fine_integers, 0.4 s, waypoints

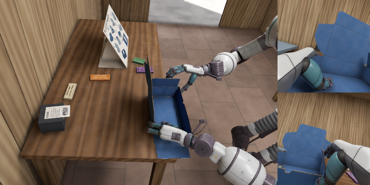R 621 -134 885, 67 31 -68, 74 -16 65, 91, tips 21 1 153, 29 113 155, 6 114 155. L 733 99 800, 39 -75 -53, -91 -24 -33, 56, tips 35 -22 152, 30 -100 154, 6 -98 154. Base. Camera 900 818 1673, -6 -74 -67, -100 2 7
62141,-13409,88471,19244,18420,10989,9150,2119,137,15295,2930,11301,15465,581,11353,15467,73279,9943,80037,18301,-16889,13068,5621,3460,-2220,15245,2967,-9980,15448,611,-9783,15431,0,0,0

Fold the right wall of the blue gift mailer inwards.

63362,-11439,87973,17877,20946,9244,8987,2144,375,15336,2988,11331,15476,582,11365,15469,73385,9877,79190,18344,-17028,13061,6120,2111,-1629,15301,2982,-9889,15451,607,-9659,15409,-31,-58,2
